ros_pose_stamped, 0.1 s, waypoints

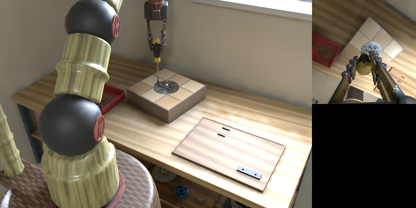R 745 290 254, -2 0 -100, 55 -83 -2, 31. Base. Camera -290 -450 849, 66 48 -57, 57 -82 -3
pose: {position: {x: 0.7447, y: 0.2898, z: 0.2539}, orientation: {x: -0.958, y: -0.287, z: 0.011, w: 0.005}}
gripper: {position: 0.0309}
base: {forward: 0.0000, left: 0.0000, turn_left: 0.000}

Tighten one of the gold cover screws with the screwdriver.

pose: {position: {x: 0.7435, y: 0.2900, z: 0.2520}, orientation: {x: -0.955, y: -0.297, z: 0.011, w: 0.003}}
gripper: {position: 0.0215}
base: {forward: 0.0009, left: 0.0005, turn_left: 0.000}
